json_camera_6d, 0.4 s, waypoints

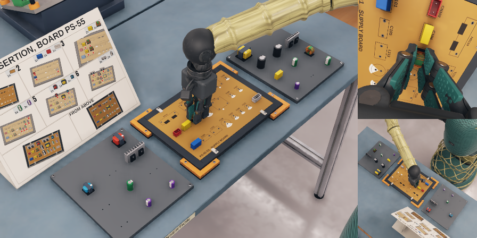R 51 -18 1471, 0 69 73, -70 -52 49, 14. Camera 1102, 0 -69 -72
{"arm": {"position": [0.051, -0.018, 1.471], "rotation": [-0.714, 0.507, -0.483, -0.700, -0.520, 0.489], "gripper": 0.014}}

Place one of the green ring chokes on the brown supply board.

{"arm": {"position": [0.051, -0.015, 1.474], "rotation": [-0.715, 0.504, -0.485, -0.700, -0.517, 0.494], "gripper": 0.000}}
